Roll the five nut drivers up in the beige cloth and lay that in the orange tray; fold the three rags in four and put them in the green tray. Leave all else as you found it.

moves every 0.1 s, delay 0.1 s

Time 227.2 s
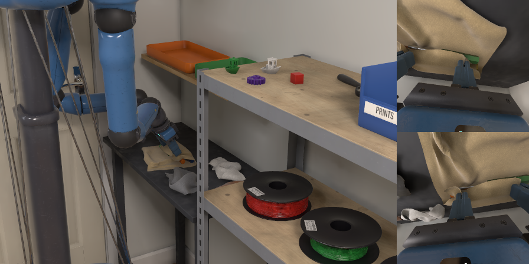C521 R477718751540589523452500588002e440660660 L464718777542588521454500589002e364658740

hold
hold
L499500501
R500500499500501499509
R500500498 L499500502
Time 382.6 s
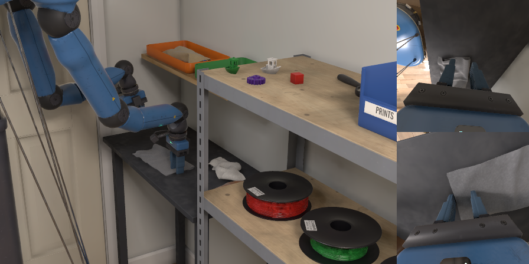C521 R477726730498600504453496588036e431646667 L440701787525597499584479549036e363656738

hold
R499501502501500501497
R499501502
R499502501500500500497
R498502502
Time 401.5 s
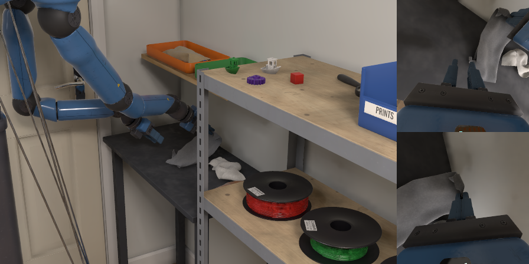C521 R510702770567562540554422531004e433638682 L460710763562569537563484425026e346657726

L511504498510508500500
L514505499508507500500
L512504500505505501500
L508503501503503501500
hold
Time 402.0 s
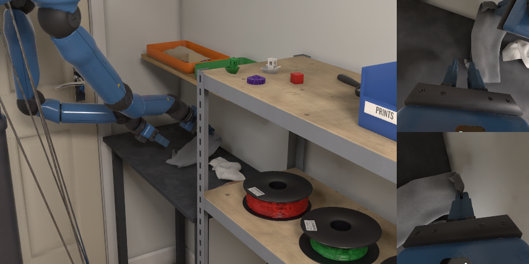C521 R510702770567562540554422531004e433638682 L466712763566565539554495416026e350657727

L501500500
hold
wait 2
L501502500
L503503501
L504503501
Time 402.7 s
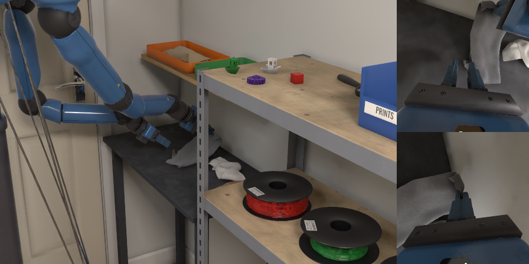C521 R510702770567562540554422531004e433638682 L467713763566565538554495416026e351657727

L504503501
L504503501
L504503502
L504503502
L504503501
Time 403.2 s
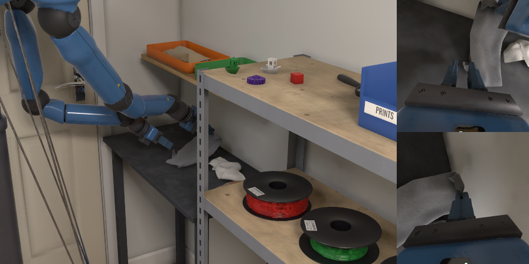C521 R510702770567562540554422531004e433638682 L469715764566565539554495416026e354657727

L504503501
L503503502
L503503502
L504503502
L504503502
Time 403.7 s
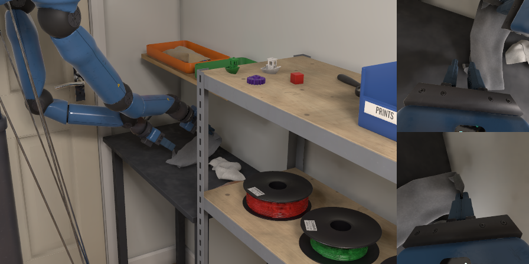C521 R510702770567562540554422531004e433638682 L471717765566565539554495416026e357657728

L503503502
L503503502
L503504502
L504503502
L503503502
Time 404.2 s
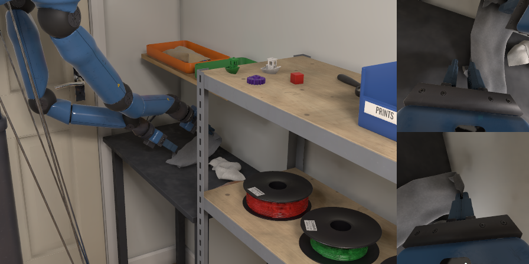C521 R510702770567562540554422531004e433638682 L473719766566565539554495416026e360657729

L502502501
L502501501
hold
hold
hold
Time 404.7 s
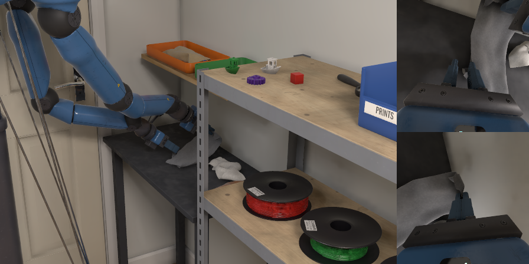C521 R510702770567562540554422531004e433638682 L474720767566565539554495416026e361656729

L499500500500500500494
hold
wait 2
L500499500500500500494
hold
L500500499500500500495
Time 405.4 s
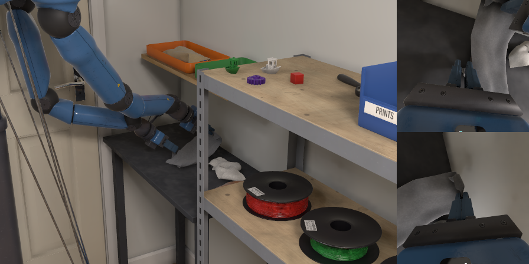C521 R510702770567562540554422531004e433638682 L474720767566565539554495416014e361657729

hold
L500500500500500500497
hold
L500499500500500500497
hold
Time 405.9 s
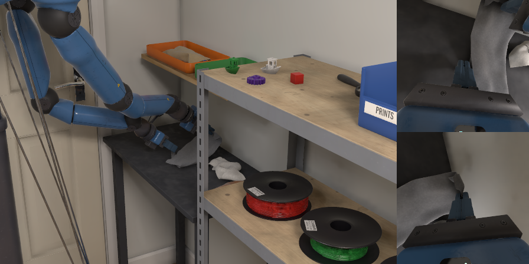C521 R510702770567562540554422531004e433638682 L474720767566565539554495416002e361656729

L500500500
L500500500500500500504
hold
hold
hold
hold
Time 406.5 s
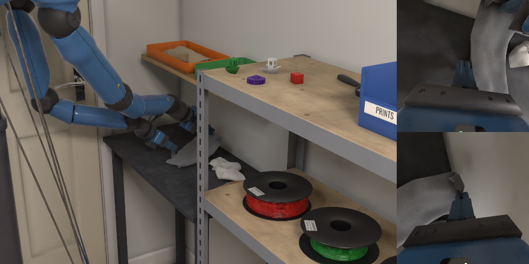C521 R510702770567562540554422531004e433638682 L474720767566565539554495416002e361656729

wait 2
L499500499
L497499497
L496498496
L496497496
L497497496
L497498496
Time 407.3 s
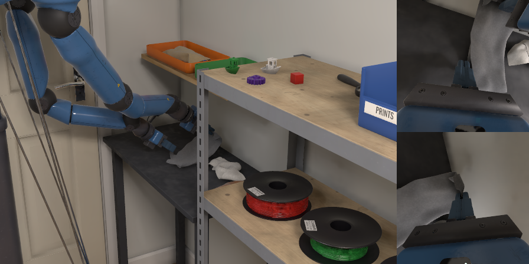C521 R510702770567562540554422531004e433638682 L473719765566565539554495416002e359657728

L496499496
L496499496
L496499497
L495500497
L494500497
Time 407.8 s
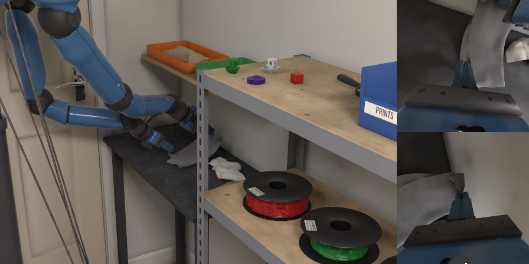C521 R510702770567562540554422531004e433638682 L470718763566565538554495416002e356657728

L495500497
L495500497
L495499497
L495499497
L495500497
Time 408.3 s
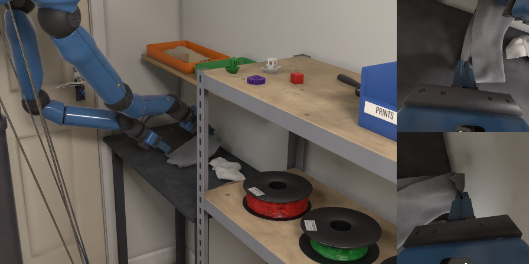C521 R510702770567562540554422531004e433638682 L467718761566565539554495416002e353657727

L495500497
L496500497
L496500497
L495500497
L495500497
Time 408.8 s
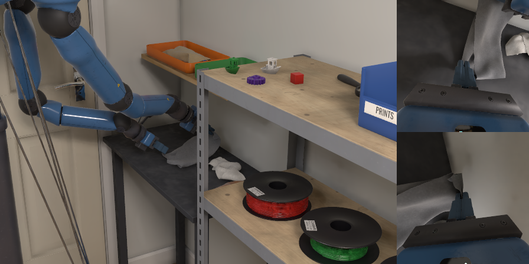C521 R510702770567562540554422531004e433638682 L465718760566565539554495416002e350657727

L495500497
L495500497
L495500497
L494500497
L494500497
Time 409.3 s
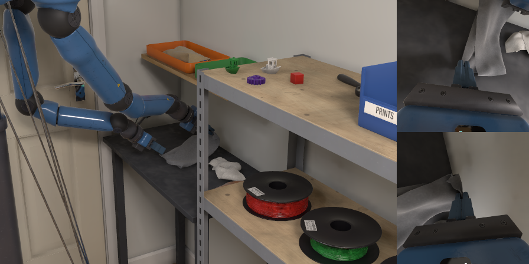C521 R510703769567562540554422531004e433638682 L462718758566564539554495416002e347657726

R500499500501501499500 L495500497
L495500497
L494500497
L493501497
L493501496
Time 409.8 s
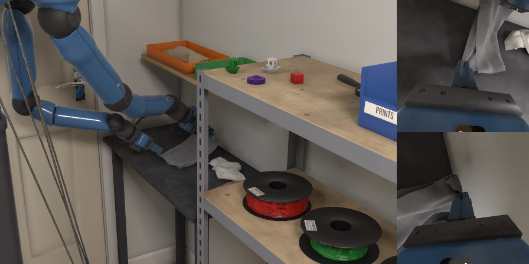C521 R510703769568562540554421531004e432638682 L460718757566564539554495416002e345657726

L494501496
L493501497500500501500
L493502497
R500500500500500500500 L501500500500500500500
L502501502
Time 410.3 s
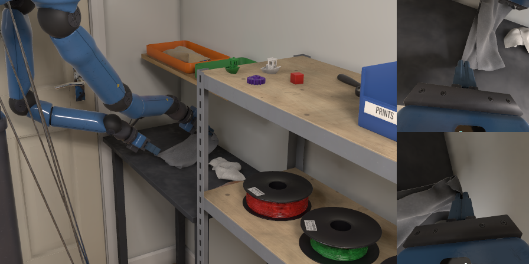C521 R509703769567563540554422532004e432638681 L459718756567563539554495416002e343657726

hold
hold
L499500499
hold
L499501500499500502500
L501504502
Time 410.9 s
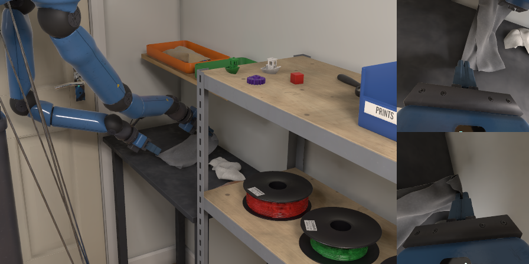C521 R509703769567563540554422532004e432638681 L459718756567564539554495416002e344657726

L503505503499499502500
L505506504
R501498500 L504506504500500501500
L502503503
hold
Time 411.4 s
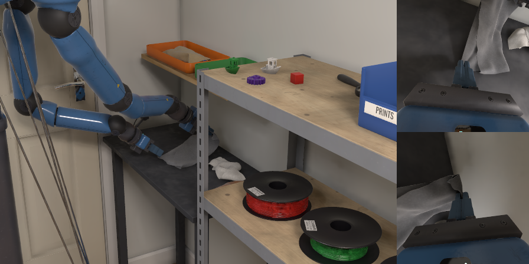C521 R510703769567562540554422532004e432638681 L461721758565565539554495416002e347657726

hold
L500500499500500500518
hold
L500500500
hold
hold
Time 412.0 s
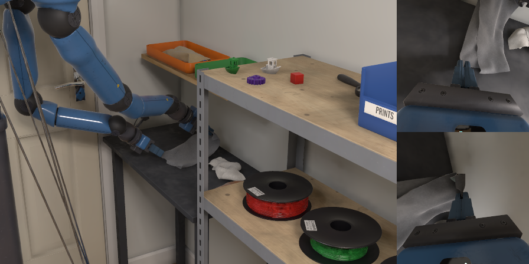C521 R510703769567562540554422531004e432638681 L461721758565565539554495416018e347657726

hold
hold
hold
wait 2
L498497499
L495494497
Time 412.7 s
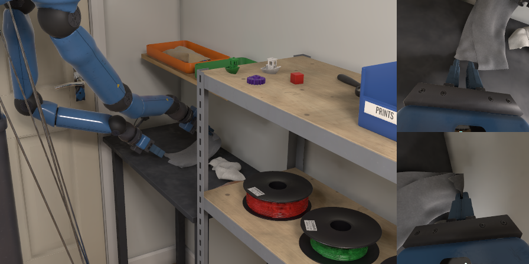C521 R510703769567562540554422531004e432638681 L461720758565565539554495416020e347657726

L492491495
L491488494
L492489493499499501500
L495490492497498502500
L498492491496498502500
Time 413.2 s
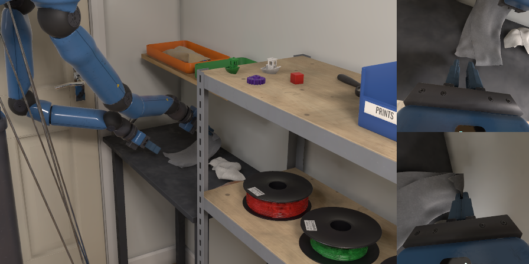C521 R510703769567562540554422531004e432638681 L457715754564567538556494417020e342657726

L500494491495498503500
L501496492495498503500
L500497494497498502500
L500498497
hold
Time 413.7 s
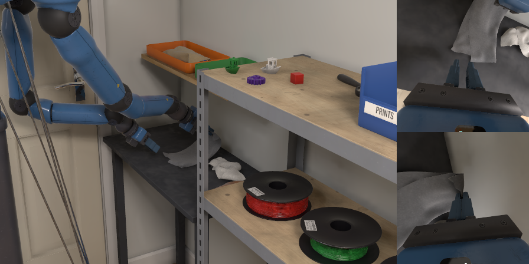C521 R510703769567562540554422531004e432638681 L457713751560572536559491420020e343657726

hold
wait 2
L505501500501501499480
L511503500503501497500
L518504499505502496500
L523505498507503495500
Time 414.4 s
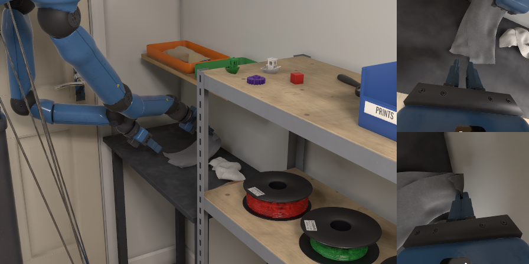C521 R510703769567562540554422531004e432638681 L460714751562569537558492419019e346657726

L525505498508503494500
L525505499507503494500
L521508498505503496500
L515510498503502498500
L510509500502501499500
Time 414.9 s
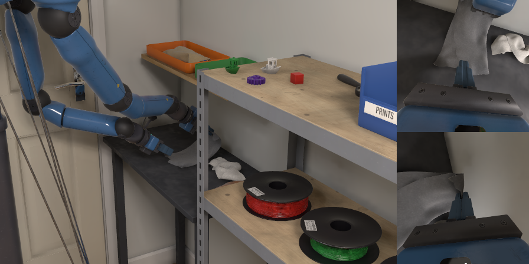C521 R510703769567562540554422531004e432638681 L473718750570558541553497415000e357657726

L506507500
L502504500
hold
hold
L500500500
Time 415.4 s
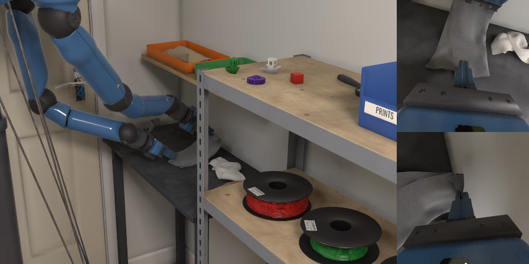C521 R510703769567562540554422531004e432638681 L475720750571557542552498415000e360657726

L500502500
L501504500
L501505501
L500504501
L500503500
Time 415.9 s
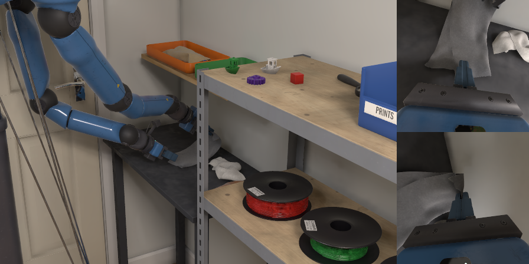C521 R510703769567562540554422531004e432638681 L475722750571557542552498415000e361657726

L500502499
L499502499
hold
L500500500
hold
